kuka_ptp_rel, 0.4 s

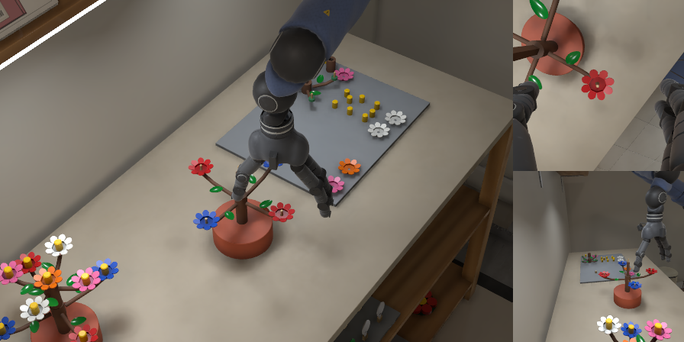R joints 119 10 -111 100 -70 27 -8, 700 101 188, -4 0 -100, -99 -14 4, 152, tips 0 -88 178, 15 88 179, -15 88 179. Torso joints 551. Base. Camera 306 1153 1390, 27 -65 -71, -93 -36 -3

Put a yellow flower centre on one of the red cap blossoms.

PTP_REL {A1 0.12, A2 0.08, A3 0.24, A4 0.37, A5 -0.10, A6 0.03, A7 0.32}
GRIP(150.7)
SET_thumb({thumb_x 0.0, thumb_y 8.8, thumb_z -0.1})
SET_index({index_x 0.0, index_y -9.0, index_z -0.1})
SET_middle({middle_x 0.0, middle_y -8.9, middle_z -0.1})
